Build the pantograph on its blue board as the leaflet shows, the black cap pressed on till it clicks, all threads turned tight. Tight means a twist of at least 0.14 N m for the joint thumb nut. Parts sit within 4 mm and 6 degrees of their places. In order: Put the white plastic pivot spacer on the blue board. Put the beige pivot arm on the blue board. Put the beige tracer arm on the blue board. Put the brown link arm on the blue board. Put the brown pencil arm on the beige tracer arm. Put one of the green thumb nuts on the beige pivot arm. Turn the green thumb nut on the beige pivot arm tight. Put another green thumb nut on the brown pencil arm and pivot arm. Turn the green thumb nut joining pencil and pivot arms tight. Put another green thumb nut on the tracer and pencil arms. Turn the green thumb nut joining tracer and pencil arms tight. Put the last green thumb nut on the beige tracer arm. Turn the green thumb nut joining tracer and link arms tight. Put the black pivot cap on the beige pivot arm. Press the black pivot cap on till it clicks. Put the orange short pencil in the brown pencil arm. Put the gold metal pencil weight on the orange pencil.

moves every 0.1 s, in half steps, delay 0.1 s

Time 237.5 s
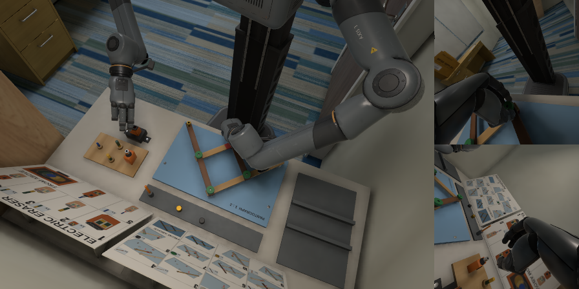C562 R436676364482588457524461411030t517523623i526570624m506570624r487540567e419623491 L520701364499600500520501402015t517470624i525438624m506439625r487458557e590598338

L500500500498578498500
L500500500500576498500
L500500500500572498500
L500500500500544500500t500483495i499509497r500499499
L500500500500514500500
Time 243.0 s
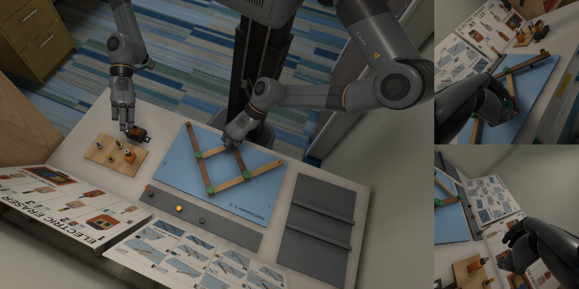C562 R436675364482588457524461411030t517523623i526570624m506570624r487540567e420623491 L520702365500600499579501561015t517469623i525436624m506438624r487459557e598599341

L498500500502580502500r500499499
L500500498502580502500t501484495m500506498
L500500498502566500500
L498500498502544500500
L498500500500478500500
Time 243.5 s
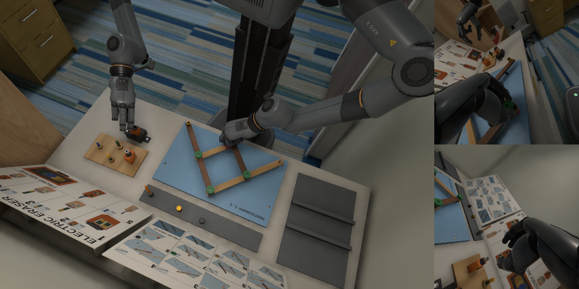C562 R436675364482588457524461411030t517523623i526570624m506570624r487540567e420623491 L520702365500600499600500498015t517469623i525436624m506438624r486457556e602590342

hold
Li500506498
hold
hold
L500500498500510500500
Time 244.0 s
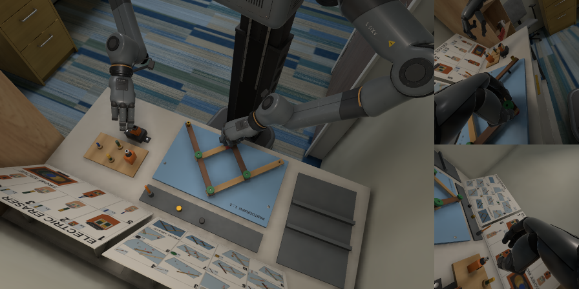C562 R436675364482588457524461411030t517523623i526570624m506570624r487540567e420623491 L520702365500600499599500511016t516469623i525436624m506438625r486457556e601591342

L498500498500524500500
L498498498502538500500
L498498500502548500500
L498500500500560500500t502483495i499508498m500507497
L500500498500568500500
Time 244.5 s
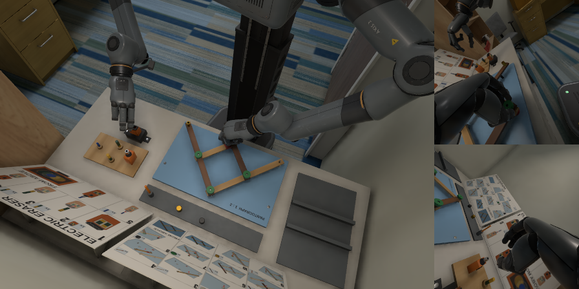C562 R436675364482588457524461411030t517523623i526570624m506570624r487540567e419623491 L520702365500600499598500479016t517469623i525436624m506438625r486457556e602591342

L500500498502572500500
L500500500502572500500
L500500500502572500500
L498500500500572500500t501485496i499508498m500506498
L498500500500572500500
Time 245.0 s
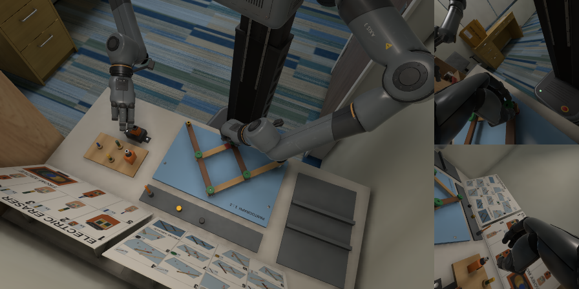C562 R436675364482588457524461411030t517523623i526570624m506570624r487540567e420623491 L520702364500600500564500423015t518469623i525436624m506438624r486457556e599595341

L500500500502574500500
L500500500502572500500t500487496i500507498m500506498
L500500500500572500500t500488496m500505498
L500500500500572500500t500489497i500506498
L500500502500572498500t500490497m500504498
